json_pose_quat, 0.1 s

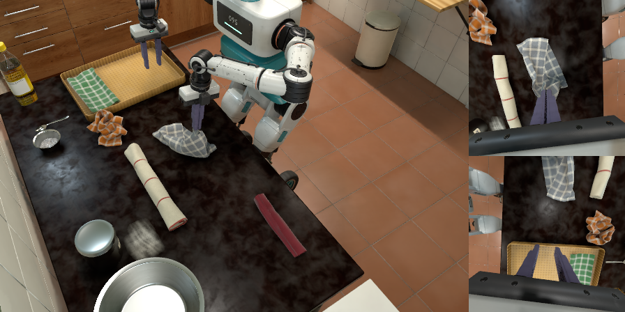R 418 -167 954, 7 -1 -100, 99 -14 7, 40. L 458 175 903, 16 -1 -99, -98 13 -16, 2. Base. Camera 974 1015 1897, -41 -50 -77, -77 63 0
{"right": {"position": [0.418, -0.167, 0.954], "rotation": [0.029, 0.753, 0.657, 0.023], "gripper": 0.040}, "left": {"position": [0.458, 0.175, 0.903], "rotation": [0.056, -0.658, 0.748, -0.058], "gripper": 0.002}, "base": [0.000, 0.000, 0.000]}

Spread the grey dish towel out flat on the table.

{"right": {"position": [0.419, -0.149, 0.956], "rotation": [0.021, 0.753, 0.657, 0.018]}, "left": {"position": [0.460, 0.195, 0.886], "rotation": [0.050, -0.657, 0.750, -0.050], "gripper": 0.000}}
